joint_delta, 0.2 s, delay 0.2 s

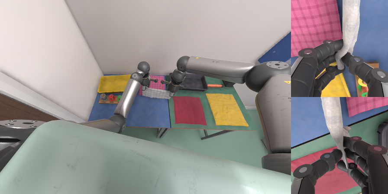R joints 86 18 -108 83 -67 -9 159, 583 -90 141, 14 -2 -99, 99 -7 14, 0, tips 0 -5 143, 23 6 145, 0 13 147, -23 1 144. L joints 21 -6 -8 89 -14 -103 19, 599 121 138, 14 -1 -99, -99 8 -14, 0, tips 0 12 143, 23 1 145, 0 -6 146, -23 5 145. Torso joints 866. Base. Camera 123 14 778, 51 11 -85, 22 -98 0

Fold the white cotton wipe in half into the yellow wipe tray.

R519454493354518532465499t500504498i500499499m500493498r500501500 L649498511304489595457499t500495498i500501499m500506498r500500500 T498 B500500500
